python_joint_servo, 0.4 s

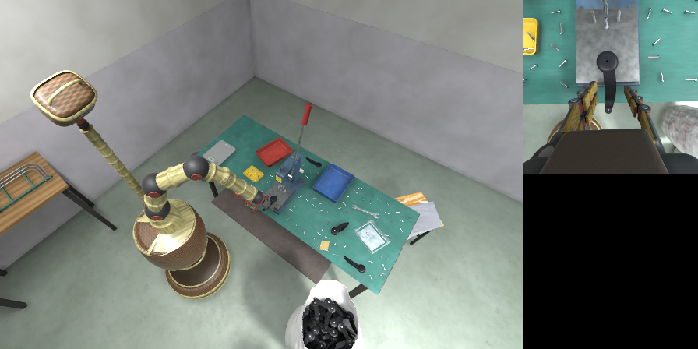R joints 22 17 40 92 46 20 -85, 613 -165 800, 34 13 -93, 35 -94 0, 56. Torso joints 165. Base. Camera 230 -825 2293, 26 49 -83, 86 -52 -4
arm.servo_j([0.391, 0.300, 0.700, 1.606, 0.804, 0.354, -1.490])
arm.gripper.move(0.056)
torso.move(0.165)
base.move(0.000, 0.000, 0.000)

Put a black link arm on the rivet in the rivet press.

arm.servo_j([0.518, -0.015, 1.282, 1.351, 1.528, 0.526, -2.261])
